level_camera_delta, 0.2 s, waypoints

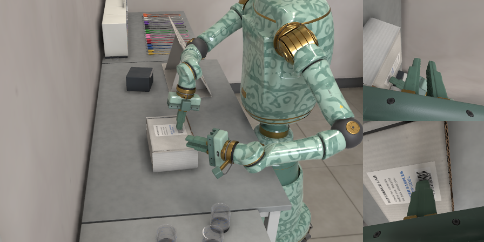R -3 763 1241, -16 98 -12, 97 18 17, 0. L 32 694 1034, -86 8 51, -12 -99 -3, 12. Base. Camera 856, 0 51 86, 100 -1 0

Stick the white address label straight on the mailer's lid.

R500508500500500500501 L500500500 B500500500
